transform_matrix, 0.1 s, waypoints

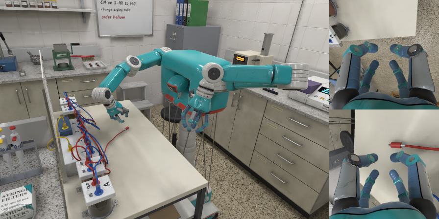R 441 -36 81, -52 -24 -82, 82 -40 -40, 34, tips 0 -24 123, 24 0 123, 0 24 123, -24 0 124. L 325 440 245, 30 1 -95, -80 -54 -26, 34, tips 0 24 123, 24 0 123, 0 -24 123, -24 0 123. Base. Camera 760 979 649, -45 -78 -44, -87 49 4
right matrix: 0.231 0.822 -0.521 0.441 0.883 -0.402 -0.241 -0.036 -0.408 -0.404 -0.819 0.081; gripper: 0.034; thumb: 0.000 -0.024 0.123; index: 0.024 0.000 0.123; middle: 0.000 0.024 0.123; ring: -0.024 0.000 0.124
left matrix: 0.520 -0.799 0.303 0.325 -0.839 -0.544 0.006 0.440 0.160 -0.257 -0.953 0.245; gripper: 0.034; thumb: 0.000 0.024 0.123; index: 0.024 0.000 0.123; middle: 0.000 -0.024 0.123; ring: -0.024 0.000 0.123
base: 0.000 0.000 0.000

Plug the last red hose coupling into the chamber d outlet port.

right matrix: 0.231 0.822 -0.521 0.432 0.883 -0.402 -0.242 -0.031 -0.408 -0.404 -0.819 0.066; gripper: 0.035; ring: -0.024 0.000 0.123
left matrix: 0.520 -0.799 0.303 0.325 -0.839 -0.544 0.005 0.440 0.160 -0.257 -0.953 0.245; ring: -0.024 0.000 0.124
base: 0.001 0.000 0.000
